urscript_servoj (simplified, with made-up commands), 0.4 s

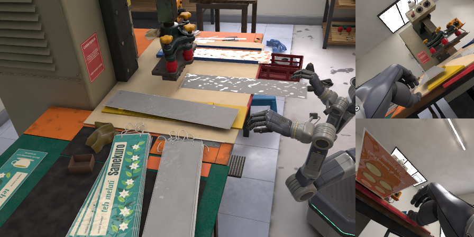R joints -9 26 -43 142 -70 -64 28, 398 -113 737, 98 -17 -5, 5 -1 100, 14, tips 15 32 124, 21 62 125, 4 61 125, -13 61 121, -27 64 109. L joints 31 76 11 103 42 -95 -9, 519 345 801, 79 -13 -60, -60 8 -80, 17, tips 15 -31 124, 21 -62 125, 4 -63 125, -12 -63 122, -27 -65 109. Torso joints 14. Base. Camera 422 1336 1580, 29 -75 -59, -95 -30 -9
right: servoj([-0.1511, 0.4526, -0.7461, 2.4754, -1.2180, -1.1088, 0.4897])
right: rq_move(217)
right: set_thumb([0.015, 0.032, 0.124])
right: set_index([0.021, 0.062, 0.125])
right: set_middle([0.004, 0.061, 0.125])
right: set_ring([-0.013, 0.061, 0.121])
right: set_little([-0.027, 0.064, 0.109])
left: servoj([0.5433, 1.3182, 0.1874, 1.7899, 0.7297, -1.6653, -0.1496])
left: rq_move(210)
left: set_thumb([0.015, -0.031, 0.124])
left: set_index([0.021, -0.062, 0.125])
left: set_middle([0.004, -0.063, 0.125])
left: set_ring([-0.012, -0.063, 0.122])
left: set_little([-0.027, -0.065, 0.109])
set_torso([0.014])
set_base([0.000, 0.000, 0.0000])

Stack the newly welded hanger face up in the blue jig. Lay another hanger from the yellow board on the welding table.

right: servoj([-0.1846, 0.5709, -0.7108, 2.4669, -1.1632, -1.1457, 0.4265])
right: rq_move(216)
right: set_ring([-0.013, 0.061, 0.122])
right: set_little([-0.028, 0.063, 0.109])
left: servoj([0.4852, 1.3826, 0.0930, 1.6038, 0.5973, -1.5253, -0.1601])
left: rq_move(211)
left: set_middle([0.004, -0.062, 0.125])
set_base([0.000, 0.000, -0.0001])
